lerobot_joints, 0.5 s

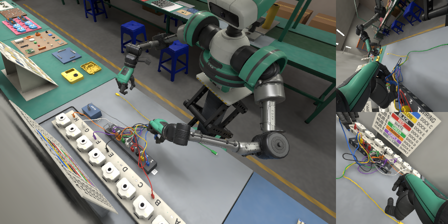R joints 30 54 -24 118 58 -73 15, 480 -206 124, -4 7 -100, 91 42 -1, 11, tips 18 28 106, 17 66 108, 6 44 74, -10 40 66, -22 39 60. L joints 52 50 -45 100 100 -67 -81, 502 123 131, 36 -21 -91, 28 95 -11, 2, tips 18 -33 107, 19 -56 109, 6 -45 63, -10 -43 56, -22 -42 51. Torso joints 274. Base. Camera 721 516 796, -39 -55 -74, -85 52 6
{"right_j1.pos": 30.4, "right_j2.pos": 54.3, "right_j3.pos": -23.7, "right_j4.pos": 118.1, "right_j5.pos": 58.4, "right_j6.pos": -72.8, "right_j7.pos": 15.3, "right_grip.pos": 12, "right_thumb_x.pos": 17.8, "right_thumb_y.pos": 28.2, "right_thumb_z.pos": 106.4, "right_index_x.pos": 17.4, "right_index_y.pos": 65.5, "right_index_z.pos": 108.1, "right_middle_x.pos": 6.4, "right_middle_y.pos": 43.5, "right_middle_z.pos": 74.0, "right_ring_x.pos": -10.2, "right_ring_y.pos": 40.2, "right_ring_z.pos": 66.3, "right_little_x.pos": -21.6, "right_little_y.pos": 38.7, "right_little_z.pos": 59.8, "left_j1.pos": 51.6, "left_j2.pos": 50.1, "left_j3.pos": -45.4, "left_j4.pos": 99.9, "left_j5.pos": 100.0, "left_j6.pos": -67.1, "left_j7.pos": -80.8, "left_grip.pos": 2, "left_thumb_x.pos": 17.7, "left_thumb_y.pos": -33.4, "left_thumb_z.pos": 107.4, "left_index_x.pos": 18.6, "left_index_y.pos": -56.1, "left_index_z.pos": 109.2, "left_middle_x.pos": 6.2, "left_middle_y.pos": -45.0, "left_middle_z.pos": 62.7, "left_ring_x.pos": -9.8, "left_ring_y.pos": -43.3, "left_ring_z.pos": 55.6, "left_little_x.pos": -22.0, "left_little_y.pos": -42.0, "left_little_z.pos": 50.8, "t1.pos": 273.9, "forward.pos": 0.0, "left.pos": 0.0, "turn_left.pos": 0.0}

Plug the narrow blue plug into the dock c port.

{"right_j1.pos": 30.4, "right_j2.pos": 55.5, "right_j3.pos": -24.3, "right_j4.pos": 119.6, "right_j5.pos": 55.3, "right_j6.pos": -73.2, "right_j7.pos": 15.4, "right_grip.pos": 12, "right_thumb_x.pos": 17.8, "right_thumb_y.pos": 28.4, "right_thumb_z.pos": 106.4, "right_index_x.pos": 17.3, "right_index_y.pos": 65.2, "right_index_z.pos": 108.1, "right_middle_x.pos": 6.4, "right_middle_y.pos": 43.6, "right_middle_z.pos": 74.2, "right_ring_x.pos": -10.3, "right_ring_y.pos": 40.2, "right_ring_z.pos": 66.3, "right_little_x.pos": -21.3, "right_little_y.pos": 38.6, "right_little_z.pos": 59.9, "left_j1.pos": 57.4, "left_j2.pos": 49.0, "left_j3.pos": -47.0, "left_j4.pos": 90.2, "left_j5.pos": 98.5, "left_j6.pos": -69.0, "left_j7.pos": -73.0, "left_grip.pos": 0, "left_thumb_x.pos": 20.4, "left_thumb_y.pos": -56.3, "left_thumb_z.pos": 91.9, "left_index_x.pos": 23.7, "left_index_y.pos": -33.4, "left_index_z.pos": 91.9, "left_middle_x.pos": 6.2, "left_middle_y.pos": -45.0, "left_middle_z.pos": 62.6, "left_ring_x.pos": -9.9, "left_ring_y.pos": -42.7, "left_ring_z.pos": 55.8, "left_little_x.pos": -21.6, "left_little_y.pos": -41.7, "left_little_z.pos": 51.2, "t1.pos": 273.5, "forward.pos": 0.0, "left.pos": 0.1, "turn_left.pos": 0.0}
